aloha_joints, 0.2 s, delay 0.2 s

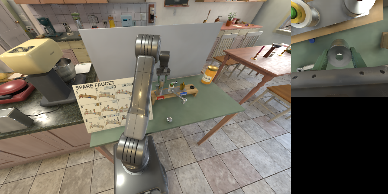R joints 27 51 58 -1 75 -17, 577 -337 125, -7 1 -100, 16 99 0, 52. Torso joints 540. Base. Head -14 46. Camera -89 -21 662, 68 -16 -72, -24 -97 0
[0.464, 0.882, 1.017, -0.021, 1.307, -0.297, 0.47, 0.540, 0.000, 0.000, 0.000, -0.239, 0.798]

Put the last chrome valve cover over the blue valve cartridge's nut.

[0.595, 0.902, 0.818, -0.029, 1.482, -0.430, 0.38, 0.540, 0.000, 0.000, 0.000, -0.239, 0.798]
